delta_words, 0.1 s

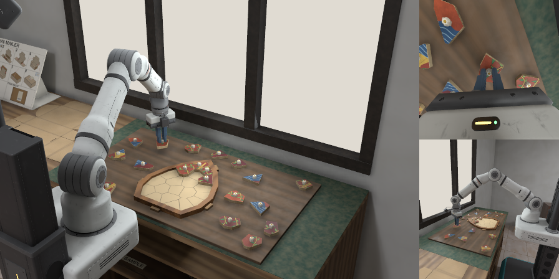R -197 1044 1859, 0 100 0, 86 0 51, 13. Base. Camera 1849, 0 49 87, 100 0 0

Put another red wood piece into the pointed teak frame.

R right 10 up 25 near 43 cw 13 close 7 B500500500
